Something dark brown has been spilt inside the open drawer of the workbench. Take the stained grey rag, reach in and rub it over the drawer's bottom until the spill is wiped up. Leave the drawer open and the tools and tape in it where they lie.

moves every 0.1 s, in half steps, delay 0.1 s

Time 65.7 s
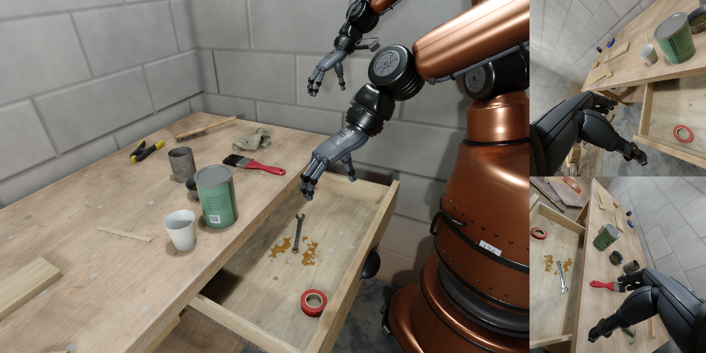C532 R542579486500600500405500469081t513490603i518589604m503590605r489590602e622489472 L523587373500600499595501532081t513510603i518411604m503411605r489410602e611507350

hold
R500498500
R495496504499502503500
R486492509498504507500
R478488514496508512500
R470486522493510515500
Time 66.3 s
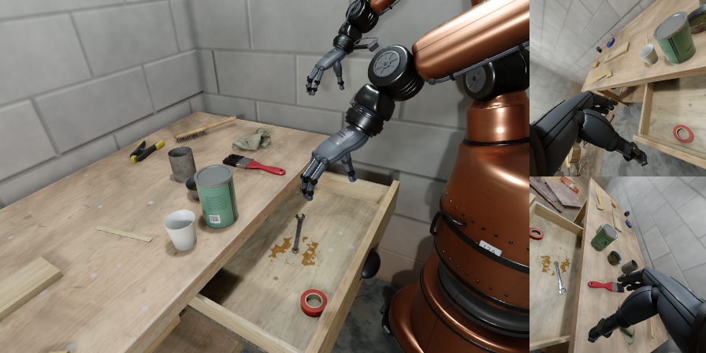C532 R541579487498600499405498470081t513490603i518589604m503590605r489590602e622489473 L523587373500600499595501532081t513510603i518411604m503411605r489410602e611507350

R463484528492514518500
R458482536492518520500
R454482544493520522500
R451486554493524522500e489518536
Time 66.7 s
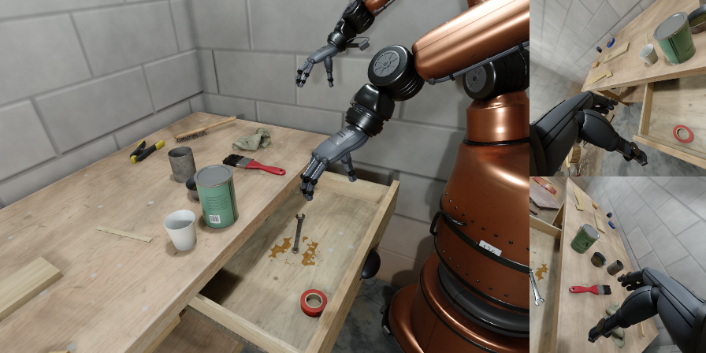C532 R533575493485599495403484481081t513490603i518589604m503590605r489590602e622491478 L523587373500600499595501532081t513510603i518411604m503411605r489410602e611507350

R450492563492528520500e482522534
R452502568491528516500e477526536
R456514573492532513500e473530537
R459526576493534509500e468532535
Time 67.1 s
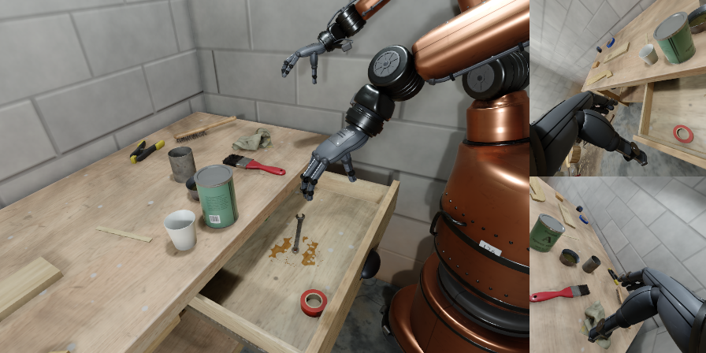C532 R522574507470595494405470501081t513490603i518589604m503590605r489590602e618496486 L523587373500600499595501532081t513510603i518411604m503411605r489410602e611507350

R467538574494534502500e461534529
R469548567495534498500e458534524
R473558561495532493500e452536520
R478566552496530489500e447538513
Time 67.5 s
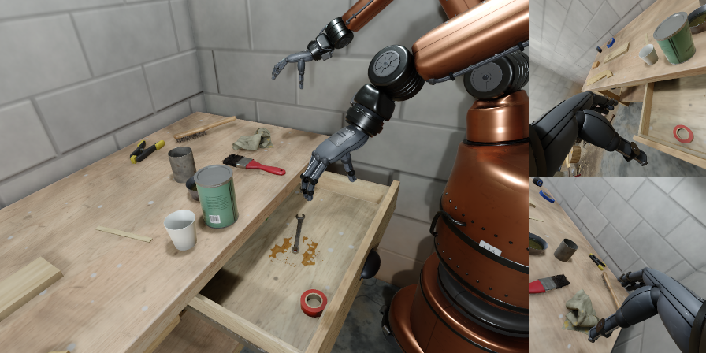C532 R513582522466594498409468527081t513490603i518589604m503590605r489590602e610504493 L523587373500600499595501532081t513510603i518411604m503411605r489410602e611507350

R481568541497526486500e446538504
R483568530496524484500e444538497
R486566520498520482500
R486562509498516482500
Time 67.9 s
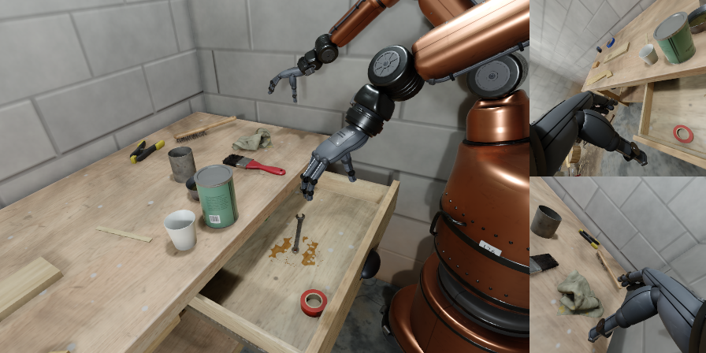C532 R510598532476597501414479546081t513490603i518589604m503590605r489590602e598512495 L523587373500600499595501532081t513510603i518411604m503411605r489410602e611507350

R485556499498512484500
R485548493499508485500e449530476
R483540487499506485500
R483534483500504487500
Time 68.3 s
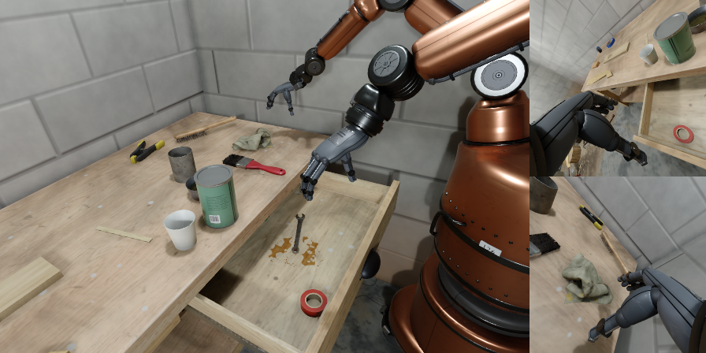C532 R507610532489599501416490554081t513490603i518589604m503590605r489590602e587519491 L523587373500600499595501532081t513510603i518411604m503411605r489410602e611507350

R482528481498502490500e464520471
R485520482499502492500
R485514482500500494500
R488510485
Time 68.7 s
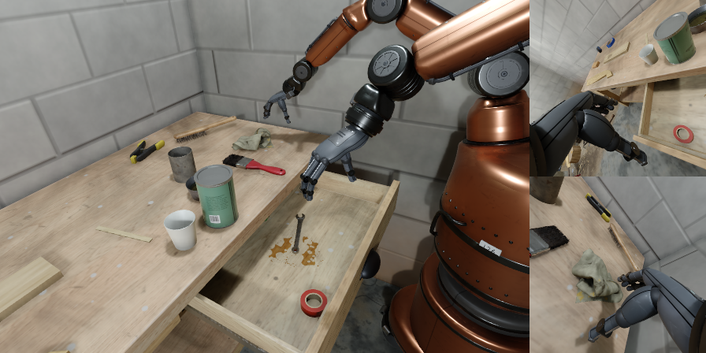C532 R503617528497600500417498555081t513490603i518589604m503590605r489590602e578524485 L523587373500600499595501532081t513510603i518411604m503411605r489410602e611507350

R491506488499500498500
R495502493499500498500
hold
R500500500
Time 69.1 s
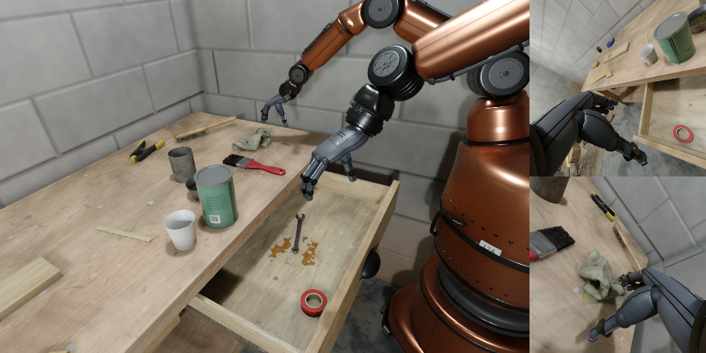C532 R501618526500600500417500555081t513490603i518589604m503590605r489590602e576526483 L523587373500600499595501532081t513510603i518411604m503411605r489410602e610507350

hold
hold
R483506506t500503501i500497501m500496500r500497500
R465516515t500508501i500491501m500497500r500494500
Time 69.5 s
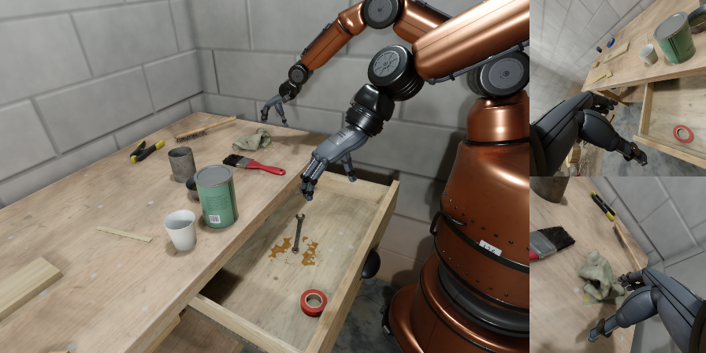C532 R501619526500600500417500555081t513490603i518589604m503590605r489590602e576526483 L523587373500600499595501532081t513510603i518411604m503411605r489410602e611507350

R445528524t500511503i500494502m500497501r500494500e469572507
R432534529500498500500t500502500i500498500m500496500e465598508
R439544526t500503500i500497500m500495500r500495500
R456546520t500501499i500499499r500495500
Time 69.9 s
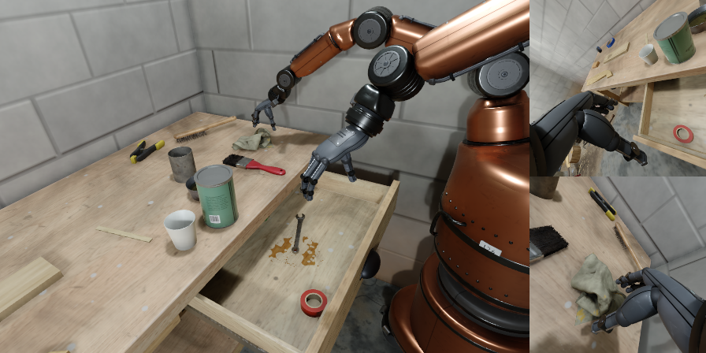C532 R490624530501600500416501554074t513498605i518583606m503586606r490584602e570541485 L523587373500600499595501532081t513510603i518411604m503411605r489410602e611508350

R476542511t500503500i500502499m500495500r500495500 L502498499
R491538503t500502500i500505498m500495500
R496534501i500504498r500499500
R499532503i500504498
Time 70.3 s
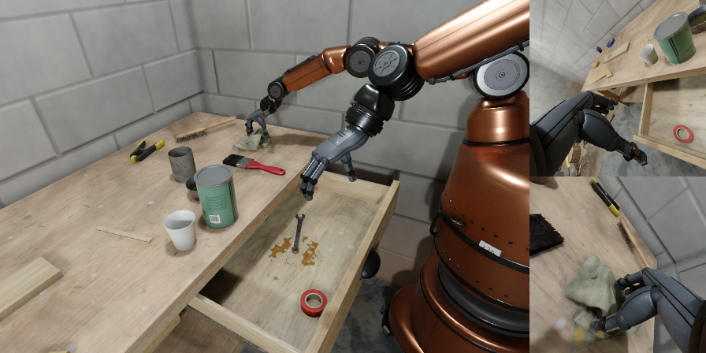C532 R483634533501600500416501554067t513500605i517579607m503579605r490578602e567558486 L523587373500600499595501532081t513510603i518411604m503411605r489410602e611507350

R501532502t500511501i500501500m500497500r500499500
R500528500t501528498i500491501m500492499
R500518500t500499499i500503498m500501500r500501500
Rm500503500r500501500
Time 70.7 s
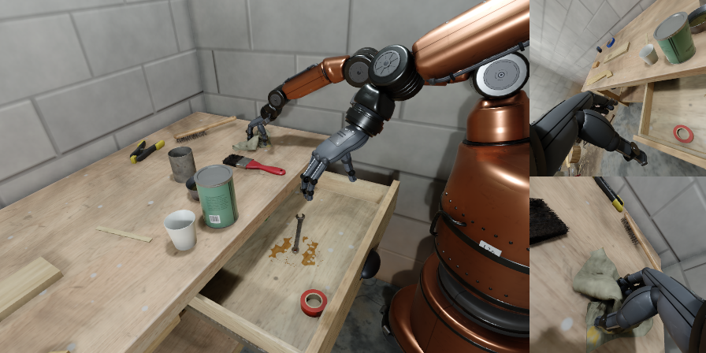C532 R483640533500600500416500554055t513509606i517578607m503575605r490578602e567565486 L523587373500600499595501532081t513510603i518411604m503411605r489410602e611507350

Ri500504498
Ri500499499
Rt501515499i500495501m500496500r500495500
Rt501526497i500490502m500493500
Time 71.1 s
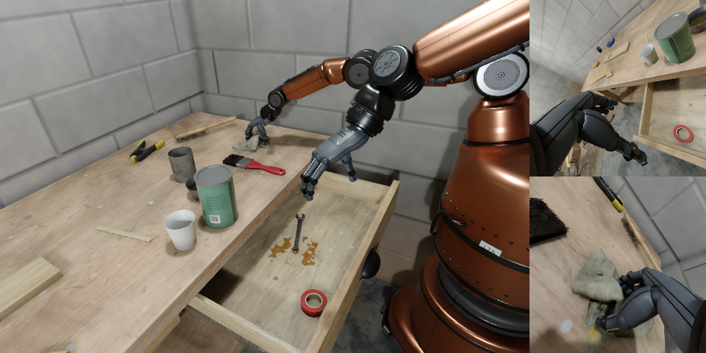C532 R483641533500600500416500554061t513505604i517580605m503576605r490578602e567566486 L523587373500600499595501532081t513510603i518411604m503411605r489410602e611507350

Rt501521498i500494501m500494500
Rt501510499m500495500r500496500
Rt500500501i500497499m500496500r500494500
Rt500499500i500497499m500495500r500494500
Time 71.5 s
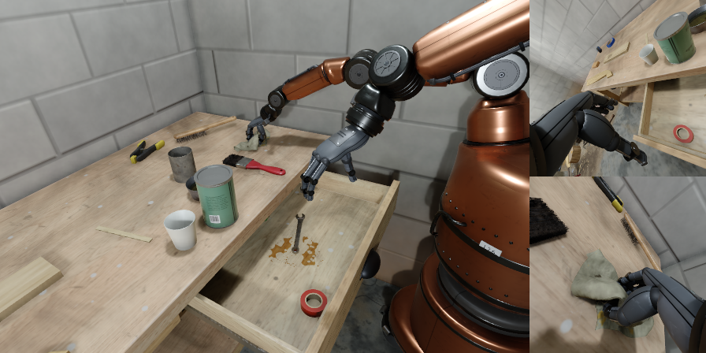C532 R483641533499600500416499554036t513524603i517574606m503571605r490573602e567566486 L523587373500600499595501532081t513510603i518411604m503411605r489410602e611507350

R503508497t501512497i500489499m500492500
Rt503526489i500481497m500487498r500496500
R504506499t504530485i500478496m500486497r500496500
R504506499t503524487i500481495m500486497r500493500
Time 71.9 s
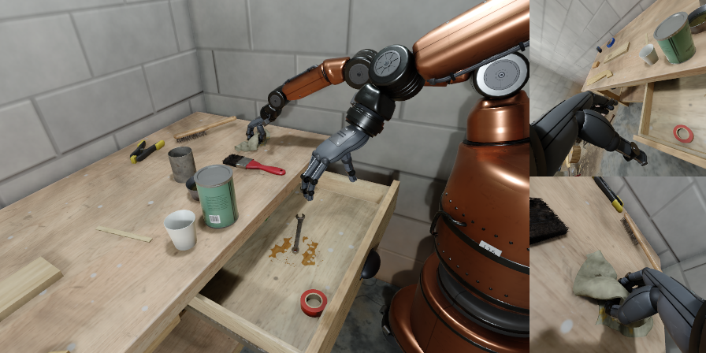C532 R483641533499600500416499554018t514534600i517564605m503564604r490567602e567566486 L523587373500600499595501532081t513510603i518411604m503411605r489410602e611507350

Rt501515492i500483495m500489498r500493500
Rt501513494r500494500
Rt501515493i500482495m500490498r500495500
Rt501515492
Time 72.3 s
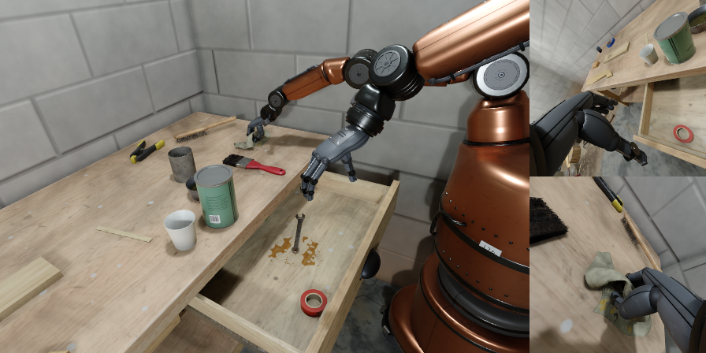C532 R483641533499600500416499554001t516545596i517560604m503556603r490559602e567566486 L523587373500600499595501532081t513510603i518411604m503411605r489410602e611507350

Rt501516491i500481494m501489497r500497500
Rt502516490i499480494r500497500
Rm501488496
Ri499479493
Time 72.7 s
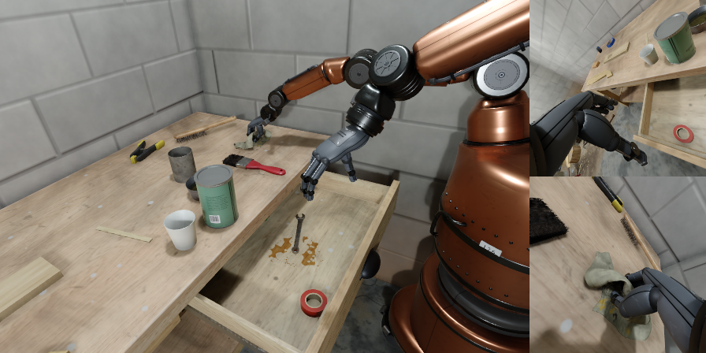C532 R483641533499600500416499554000t516545597i518560605m504556604r490556602e567565486 L523587373500600499595501532081t513510603i518411604m503411605r489410602e611507350

Rt501517489r500498500
hold
hold
hold
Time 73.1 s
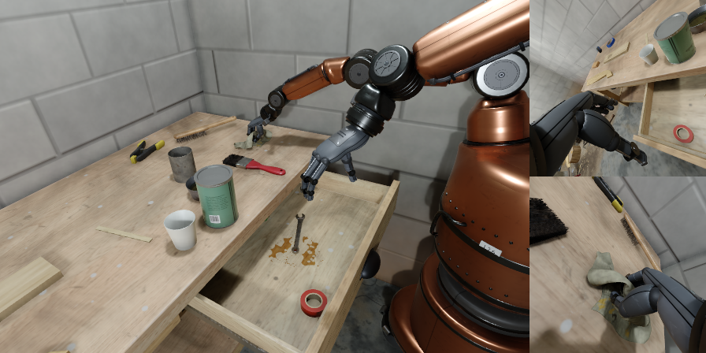C532 R483641533499600500416499554000t516545597i516560605m504555604r490554603e567565486 L523587373500600499595501532081t513510603i518411604m503411605r489410602e611507350

hold
hold
hold
hold
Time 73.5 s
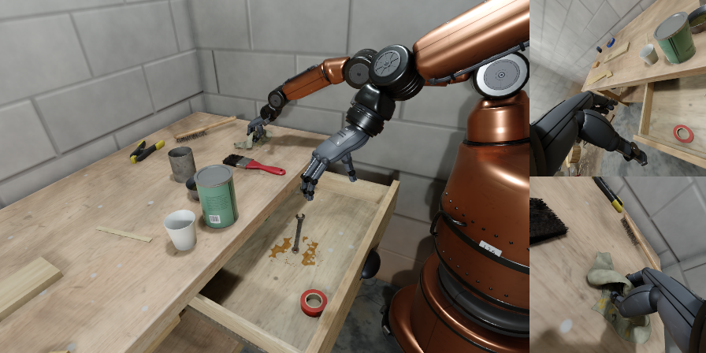C532 R483641533499600500416499554000t516545597i516560605m504555604r490554603e567565486 L523587373500600499595501532081t513510603i518411604m503411605r489410602e611507350

hold
hold
hold
hold
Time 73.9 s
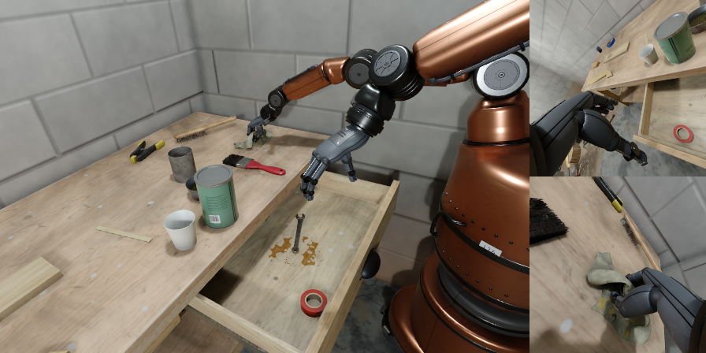C532 R483641533499600500416499554000t516545597i516560605m504555604r490554603e567565486 L523587373500600499595501532081t513510603i518411604m503411605r489410602e611507350

hold
hold
hold
hold
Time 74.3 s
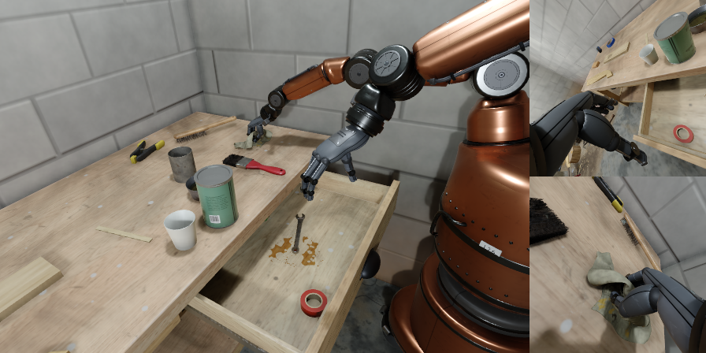C532 R483641533499600500416499554000t516545597i516560605m504555604r490554603e567565486 L523587373500600499595501532081t513510603i518411604m503411605r489410602e611507350

hold
hold
hold
hold
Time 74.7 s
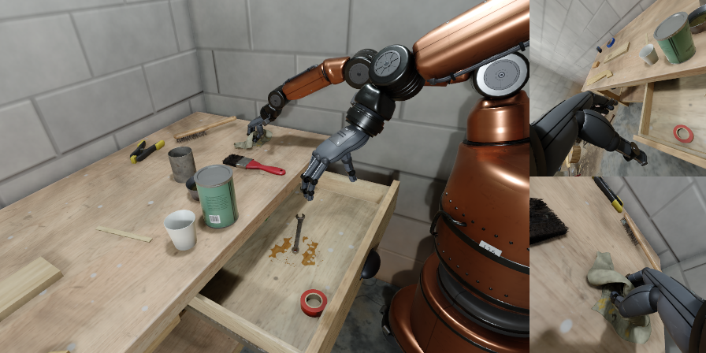C532 R483641533499600500416499554000t516545597i516560605m504555604r490554603e567565486 L523587373500600499595501532081t513510603i518411604m503411605r489410602e611507350

R503494497
R507476495
R516454486t501518489i501479493m500488496
R532436476r500499500
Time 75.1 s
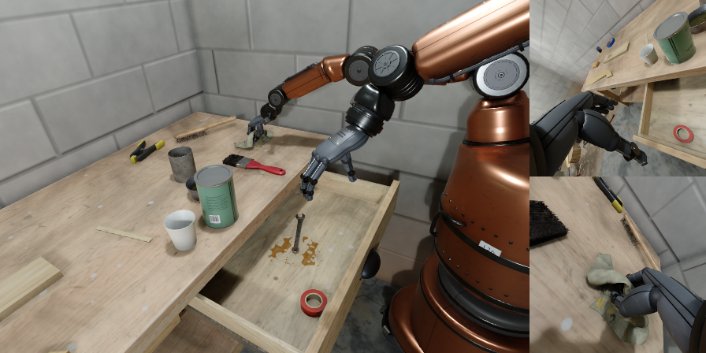C532 R483639533500600500416500554000t516545598i516560605m504555605r490554603e567562486 L523587373500600499595500532081t513510603i518411604m503411605r489410602e611507350

R547426466
R557426458t501518488i500478493
R562428454r500499500
R562428454t501519488m500487495
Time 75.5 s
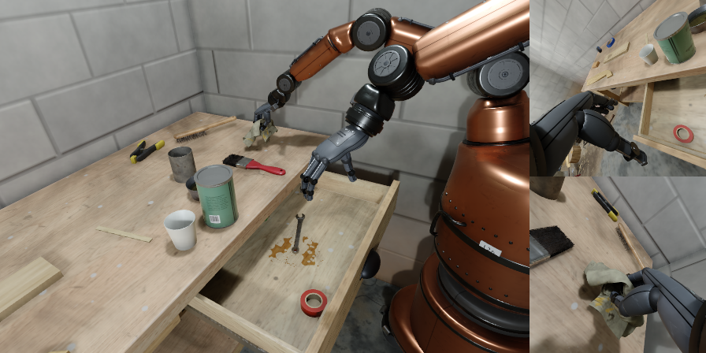C532 R492624526500600500416500554000t516545598i517560605m504555605r490553603e571536482 L523587373500600499595500532081t513510603i518411604m503411605r489410602e611507350

R560430455i500478492
R557434458
R546448469t501519487i500477492r500499500
R534462477m501487494
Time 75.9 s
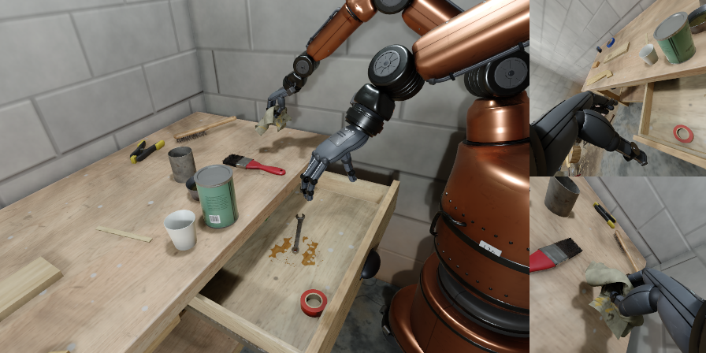C532 R506608516499600500416499554000t516545598i517560605m503555606r490552603e580515475 L523587373500600499595500532081t513510603i518411604m503411605r489410602e611507350

R517480488t501520487
R505494496
hold
hold
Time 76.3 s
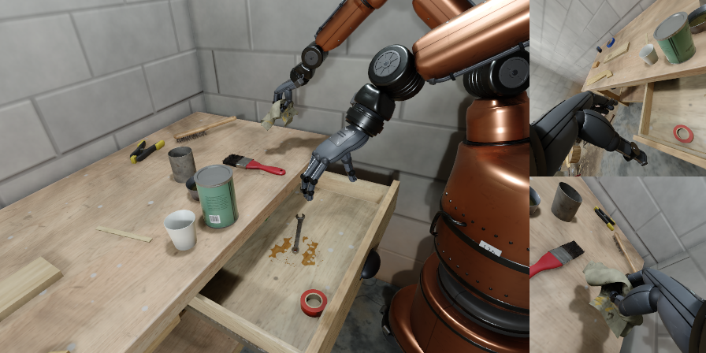C532 R510603513500600500416500555000t517545598i518560606m503555606r490552603e585509472 L523587373500600499595501532081t513510603i518411604m503411605r489410602e611507350

hold
hold
Rm501486494
hold
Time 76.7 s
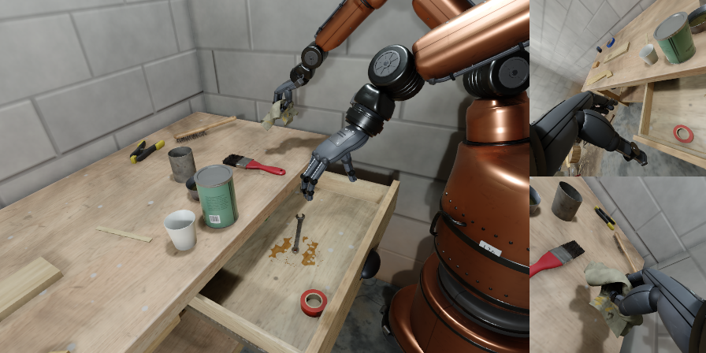C532 R510603513500600500416500554000t517545599i518560606m503555606r490552603e584509472 L523587373500600499595501532081t513510603i518411604m503411605r489410602e611507350

R503500497
R515504484500496500500
R530510466500494500500
R546518445500490500500
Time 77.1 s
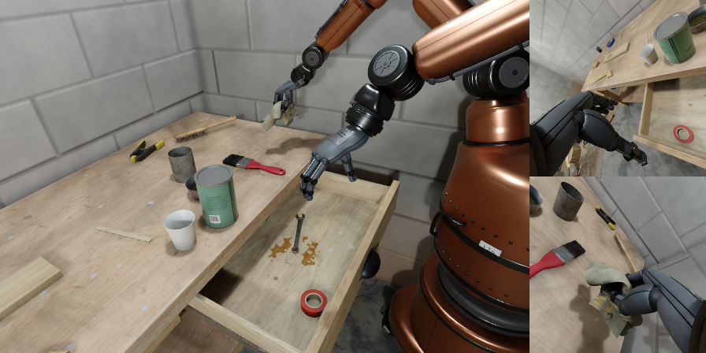C532 R511603513500600500416500554000t517545599i518560606m504555606r490552603e585508472 L523587373500600499595501532081t513510603i518411604m503411605r489410602e611507350

R558524430500488500500
R566530423500488500500
R567532421500488500500
R563540422501486502500
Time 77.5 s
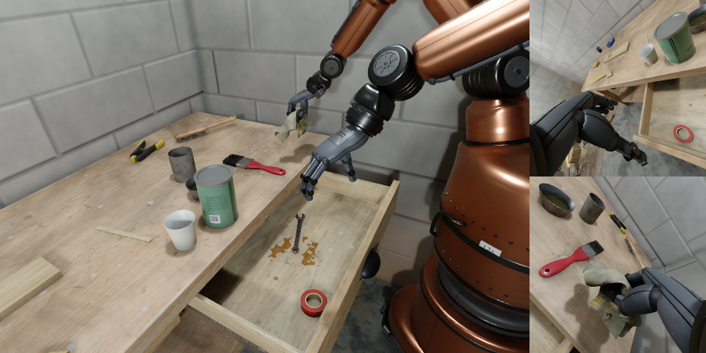C532 R523609498500600500411500546000t517545599i518560606m504555606r490552603e589503466 L523587373500600499595501532081t513510603i518411604m503411605r489410602e611507350

R556548425501486502500
R544558427501486504500
R534568430501486504500
R524576436502486506500
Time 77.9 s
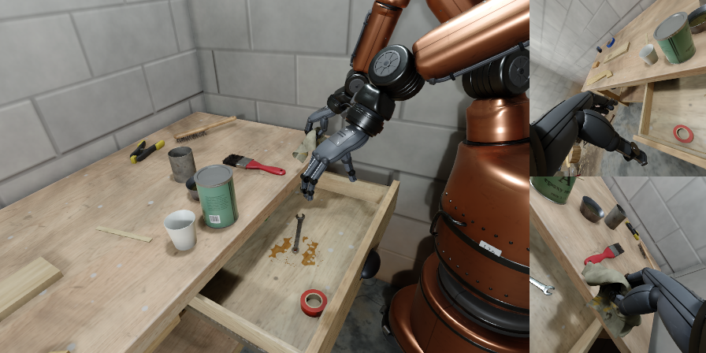C532 R535619481498600501407498537000t517546599i518560606m504555606r490552603e587503461 L523587373500600499595501532081t513510603i518411604m503411605r489410602e611507350

R513580442503488508500
R504582447501488508500
R501586451501488508500
R498586454501488508500
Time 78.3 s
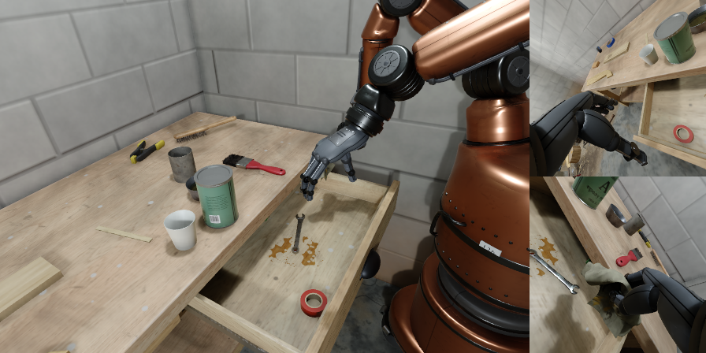C532 R538637468493600502404493527000t517546599i518560606m504555606r490552603e572518453 L523587373500600499595501532081t513510603i518411604m503411605r489410602e611507350

R497586456503490508500
R495584462502494506500
R492582467501496502500
R488578472e479580471
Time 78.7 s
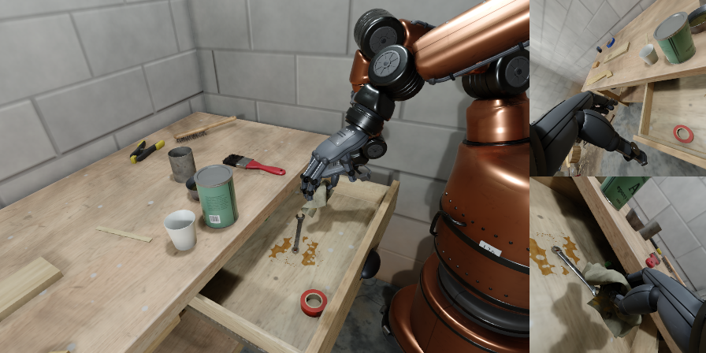C532 R537656458488599503403487520000t518546598i518560606m504555606r490552603e561539446 L523587373500600499595501532081t513510603i518411604m503411605r489410602e611507350

R488574479500498500500e486576478
R489566481499498496500e491558486
R490556484499500492500e495548493
R491542488498500488500e498530494
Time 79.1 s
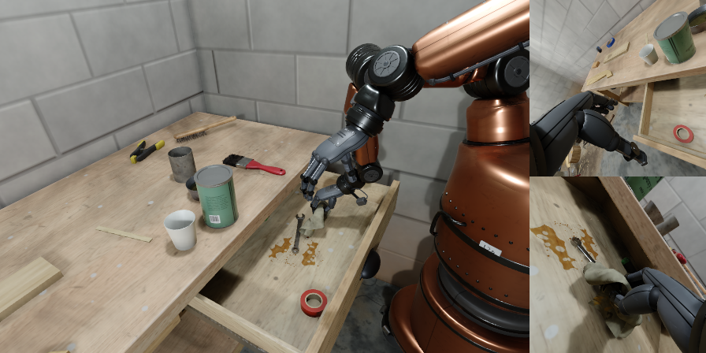C532 R535673453489599502402489518000t518546598i518560606m504555606r490552603e558555441 L523587373500600499595500532081t513510603i518411604m503411605r489410602e611507350

R497530492498500488500
R499514496497500492500
hold
hold
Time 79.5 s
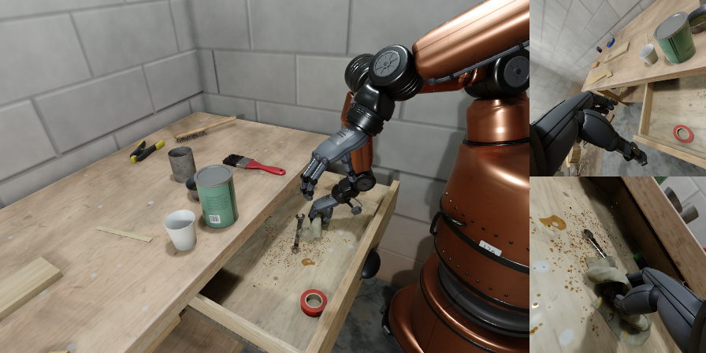C532 R534679451496600501402496519000t518546599i518560606m504554606r490551603e557559440 L523587373500600499595501532081t513510603i518411604m503411605r489410602e611507350

hold
hold
hold
hold
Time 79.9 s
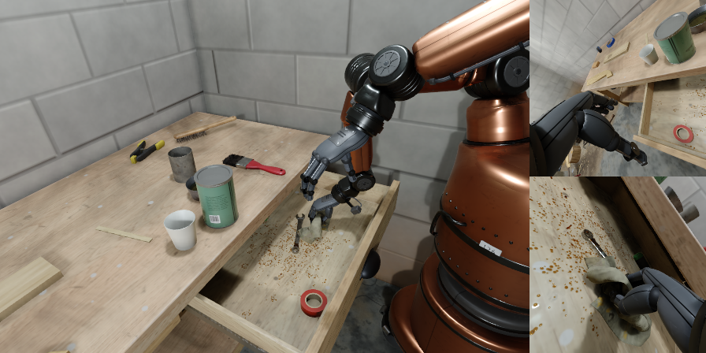C532 R534679451496600500402496519000t518546599i518560606m504554606r490551603e557559441 L523587373500600499595501532081t513510603i518411604m503411605r489410602e611507350

hold
hold
hold
hold
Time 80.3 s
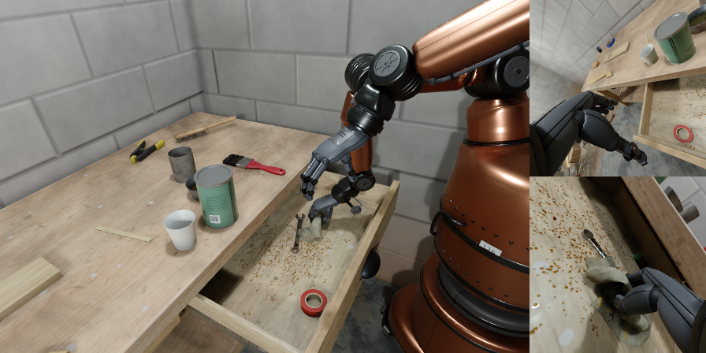C532 R534679451496600500402496519000t518546599i518560606m504554606r490551603e557559441 L523587373500600499595501532081t513510603i518411604m503411605r489410602e611507350

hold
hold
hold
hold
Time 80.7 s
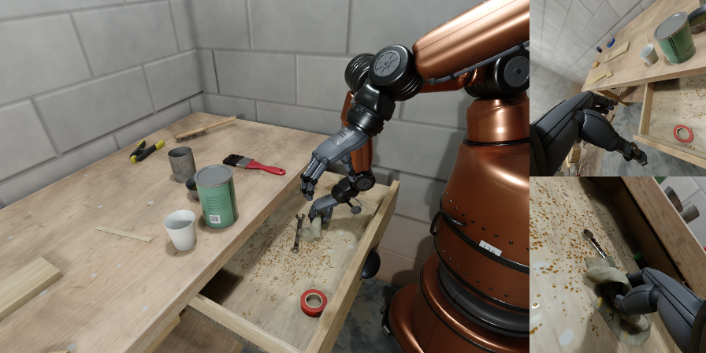C532 R534679451496600500402496519000t518546599i518560606m504554606r490551603e557559441 L523587373500600499595501532081t513510603i518411604m503411605r489410602e611507350

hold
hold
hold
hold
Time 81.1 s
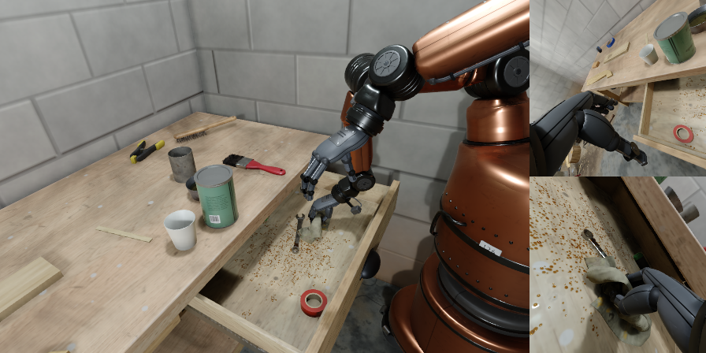C532 R534679451496600500402496519000t518546599i518560606m504554606r490551603e557559441 L523587373500600499595501532081t513510603i518411604m503411605r489410602e611507350

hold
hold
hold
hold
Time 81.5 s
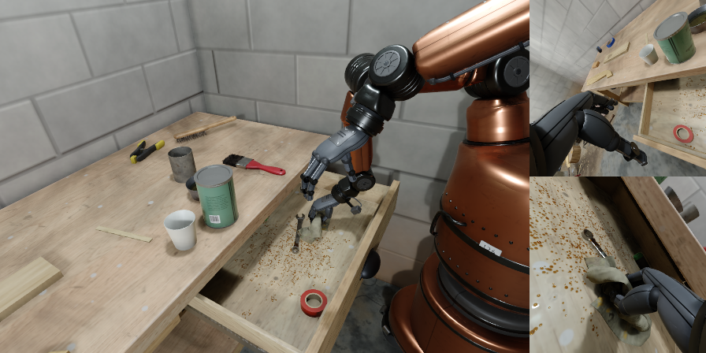C532 R534679451496600500402496519000t518546599i518560606m504554606r490551603e557559441 L523587373500600499595501532081t513510603i518411604m503411605r489410602e611507350

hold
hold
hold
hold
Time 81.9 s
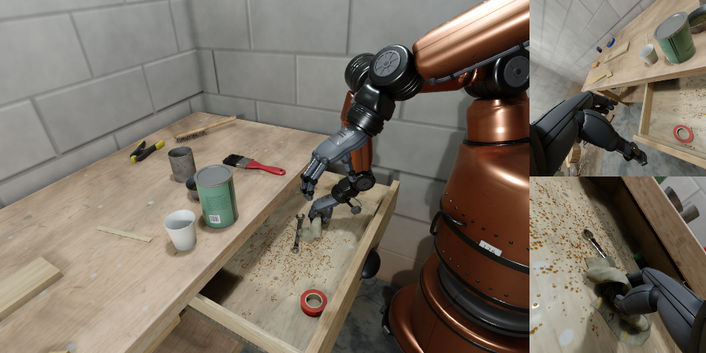C532 R534679451496600500402496519000t518546599i518560606m504554606r490551603e557559441 L523587373500600499595501532081t513510603i518411604m503411605r489410602e611507350

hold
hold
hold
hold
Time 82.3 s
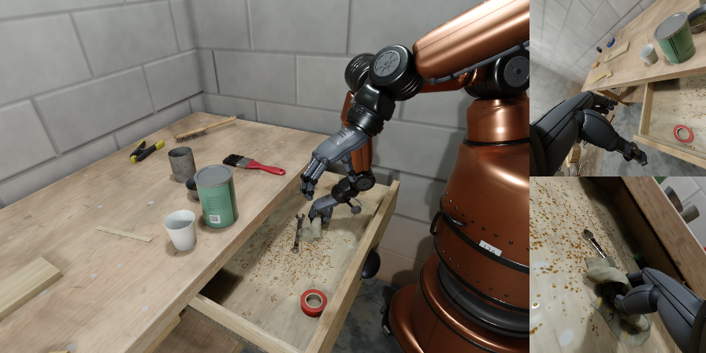C532 R534679451496600500402496519000t518546599i518560606m504554606r490551603e557559441 L523587373500600499595501532081t513510603i518411604m503411605r489410602e611507350

R494502479501500496500
R486500456499500492500
R481500441498500490500
R480498437498500488500
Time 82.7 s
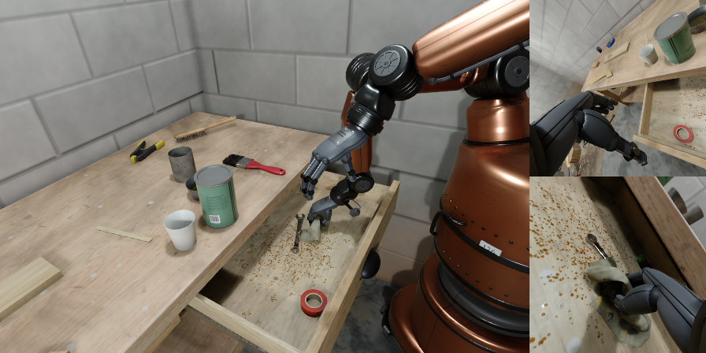C532 R532679447499600500402499519000t518546599i518560606m504554606r490551603e558558437 L523587373500600499595501532081t513510603i518411604m503411605r489410602e611507350

R480498433497498486500t500520486
R480498433498498488500r500499500
R482498432498500488500
R482498432497500486500
